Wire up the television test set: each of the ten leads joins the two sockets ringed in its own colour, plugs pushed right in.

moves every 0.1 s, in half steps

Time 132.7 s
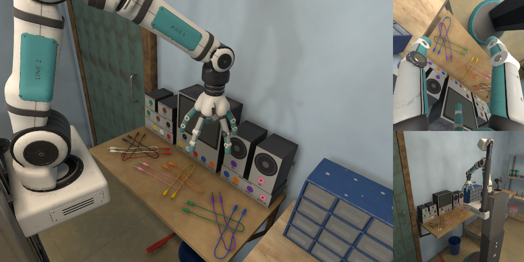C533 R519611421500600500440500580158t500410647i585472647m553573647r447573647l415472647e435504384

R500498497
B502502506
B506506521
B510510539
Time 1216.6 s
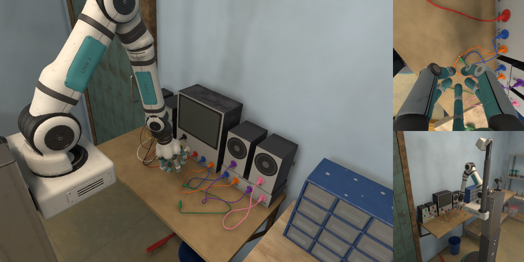C533 R492677453523596513589484457028t500477647i521493646m513517647r487518647l479493647e454520423

R551548401494498520500
R544546410497496517500
R536544419501496516500
R527544427504496513500
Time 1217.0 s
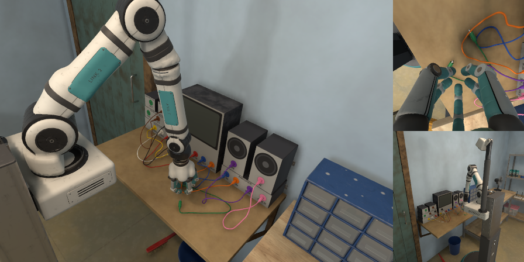C533 R502687433508599511591497460028t500477647i521493646m513517647r487518647l479493647e471527414

R520542437504494510500
R512532455503492509500
R503520477503494506500
R497510491
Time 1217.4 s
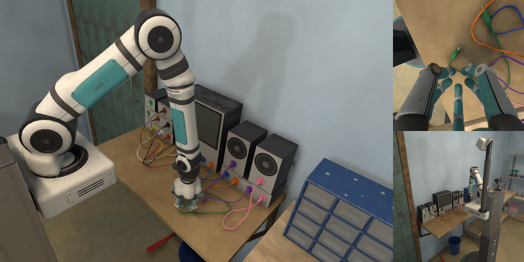C533 R505695423501599514593505464028t500477647i521493646m513517647r487518647l479493647e480534407

hold
hold
hold
hold
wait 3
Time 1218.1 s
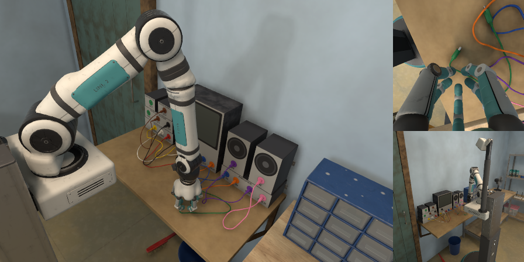C533 R505695423501599514593504464028t500477647i521493646m513518647r487518647l479493647e481534407

hold
hold
R497498500
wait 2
R499500499
hold
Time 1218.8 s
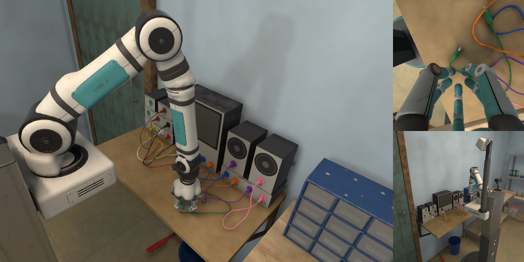C533 R504695423501599514593504464028t500477647i521493646m513518647r487518647l479493647e481534407

R497500500
R493500507
R487502512
R484504515499498501500
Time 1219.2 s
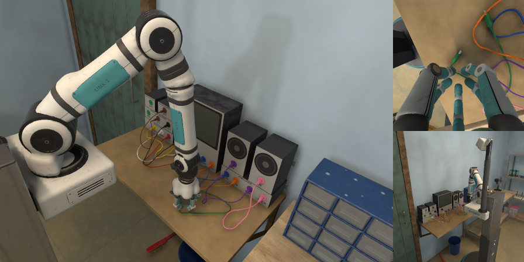C533 R503696425501599514593504464028t500477647i521493646m513518647r487518647l479493647e480535408

R484506518
R485510520
R484514518501498499500
R486516517
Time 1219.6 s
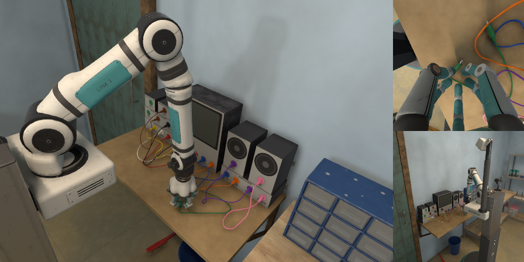C533 R500699430500599514594504466028t500477647i521493646m513518647r487518647l479493647e480537413

R486518514
R491520508
R496522504
R499520501
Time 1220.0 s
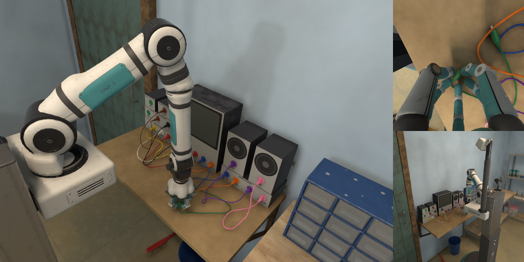C533 R498704432501599514594504466028t500477647i521493646m513518647r487518647l479493647e482541416

R499518499
R499516499
R499514499
hold
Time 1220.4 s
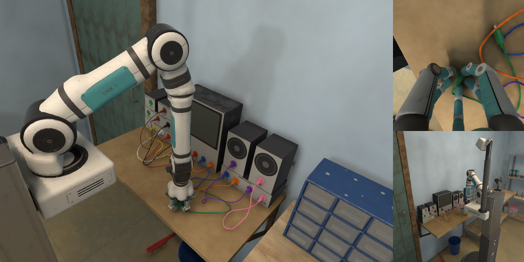C533 R498706432501599514594504466028t500477647i522493646m513518647r487517647l479493647e484544417

Rt500504500i501500501m497497500r502497500l504501500
Rt500505500m497495500r503496500l505502500
Rt500505500m496495500r503496500
Rt500505500m496495499r503496500l505502500
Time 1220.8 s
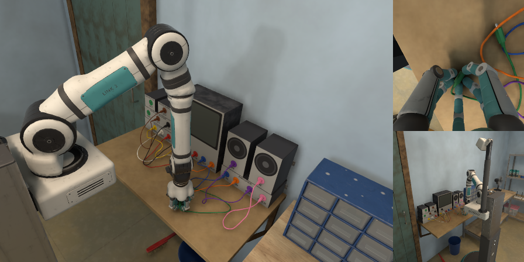C533 R498707431501599514594504466018t500483647i525492647m510513647r490515647l484494647e484544417

Rt500505500m496495499r499500500l505502500
Rt500505500m497495499l500501500
Rt500505500m500499500
Rt500506500r499500500
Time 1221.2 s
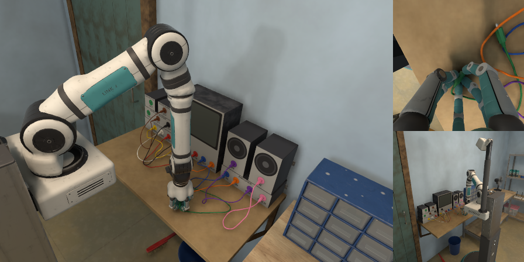C533 R498707431501599514594504466014t500487647i525492647m508512648r490515646l484495647e484544417

Rt500508495i487504494m493489493r507490495l512504494
R500504500t500515489i476507487m486479484r514481487l523508486
Rt500521484i468510480m481472476r518474479l531510478
Rt500521486l529510479
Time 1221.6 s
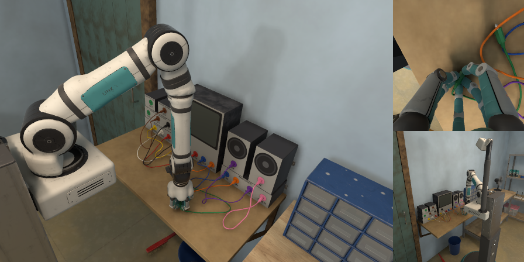C533 R498707432501599514594504466010t500489646i523493646m507511647r492513645l488495645e484544417

hold
hold
R497504497
R497502497499500501500
R497498497497500503500
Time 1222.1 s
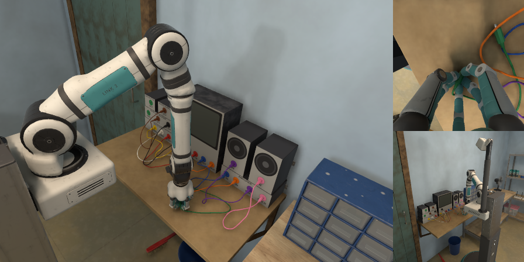C533 R498706432500599515594505466010t500489646i519494644m507510647r492513645l488495645e484544417

R494496497496500504500
R494492497494500506500
R496490496493500504500t500516491i481506490m486480484r512482487l520509487
R496492496491500503500t500515491i482506490m486480485r511483488
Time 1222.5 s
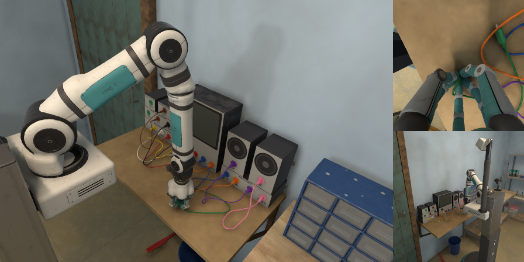C533 R497705431497599510594506466010t500489646i519494645m507510647r492512645l488494646e483542417

R496492499492500500500
R496492499492498500500
R493492498490496498500
R493492498492496497500
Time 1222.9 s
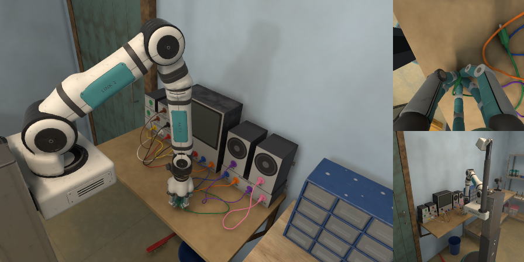C533 R497704431498600504594504467010t500489647i519494645m507510648r492513646l488494646e481541420

R492490500493496496500
R477486502494488497500
R462484506497480497500
R450490515499476499500
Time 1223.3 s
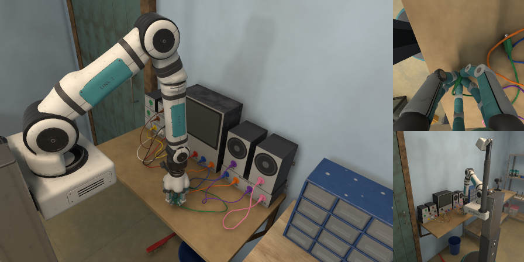C533 R492701432500600500597500476010t500489647i519494645m507510648r492513646l488494646e477538423

R446496519500474500500
R446498522501474501500
R446500522501474501500
R449502524500476500500
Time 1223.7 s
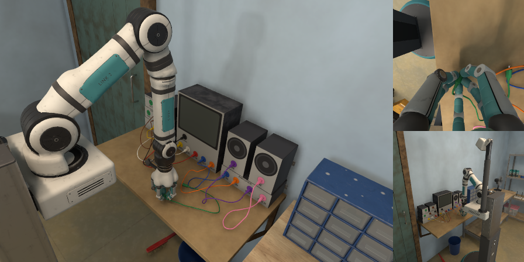C533 R480701437500600500600500495010t500489647i519494645m507510648r492513646l488494646e471537430

R450502529500478500500
R451502530500480500500
R451500530500482500500
R454498533500488500500
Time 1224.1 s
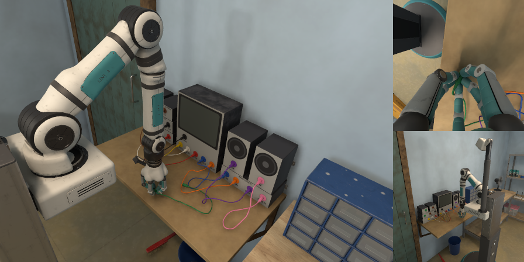C533 R469701444500600500599500511010t500489647i519494645m507510648r492513646l488494646e464537438

R455498535500492500500
R457498536
R458498535500498500500
R467498529
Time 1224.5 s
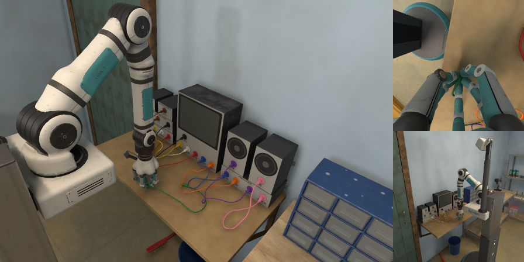C533 R459701453500600499599500515010t500489647i519494645m507510648r492513646l488494646e455537445

R477498522
R487496512
R494496506
hold
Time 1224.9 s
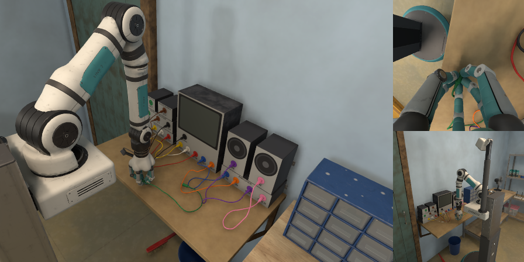C533 R456701456500600499599500515010t500489647i519494645m507510648r492513646l488494646e451537448

hold
hold
hold
hold
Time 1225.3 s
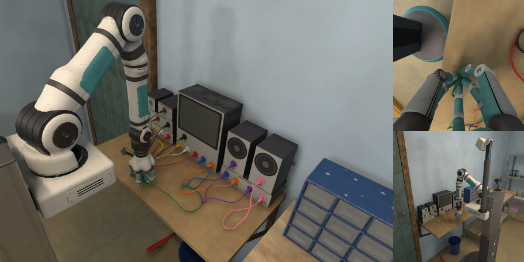C533 R456701456500600499599500515010t500489647i519494645m507510648r492513646l488494646e451537448

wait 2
R499500499
R494500500
R486498508
R476498518501498499500
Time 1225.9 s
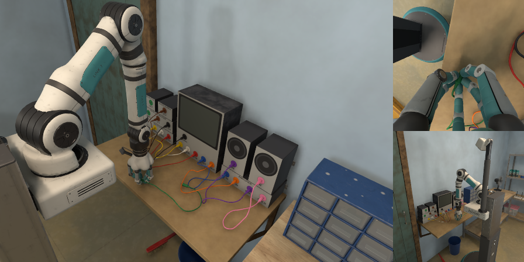C533 R453701458500600500599500515010t500489647i519494645m507510648r492513646l488494646e449537449

R470498526501496499500
R467498529500496500500
R467498529500492500500
R465498530500490500500
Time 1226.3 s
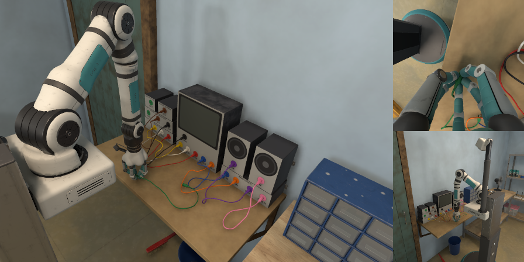C533 R446701465500600500598500520010t500489647i519494645m507510648r492513646l488494646e442537452

R465498530500490500500
R465498530500490500500
R467498532500490500500
R465498530500490500500
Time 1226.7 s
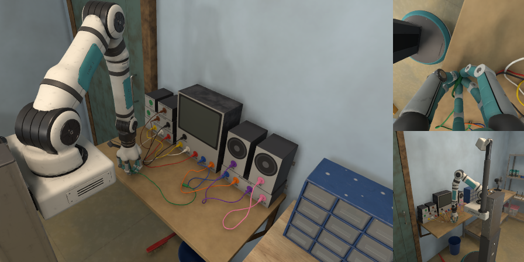C533 R438701472500600500596500528010t500489647i519494645m507510648r492513646l488494646e435538456

R465498530500490500500
R467498532
R468498531501496501500
R470498529
